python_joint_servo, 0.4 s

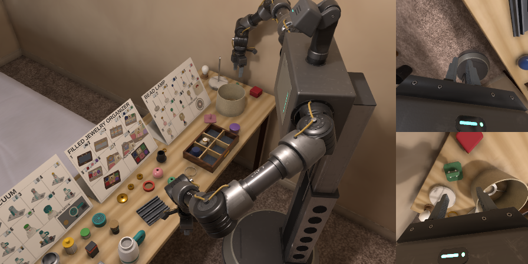R joints 53 88 -103 77 -41 9 -118, 247 -717 161, 0 1 -100, -37 93 1, 65. L joints 70 40 -108 95 -60 -17 -33, 456 303 132, 0 0 -100, 8 -100 0, 20. Torso joints 932. Base. Camera 378 1030 1410, 4 -70 -71, -100 -6 1
right.servo_j([0.931, 1.530, -1.794, 1.352, -0.718, 0.153, -2.063])
right.gripper.move(0.065)
left.servo_j([1.223, 0.698, -1.882, 1.656, -1.051, -0.305, -0.576])
left.gripper.move(0.020)
torso.move(0.932)
base.move(0.000, 0.000, 0.000)

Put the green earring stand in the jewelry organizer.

right.servo_j([0.829, 1.358, -1.987, 1.049, -0.444, 0.332, -1.963])
left.servo_j([1.223, 0.699, -1.882, 1.656, -1.051, -0.305, -0.576])
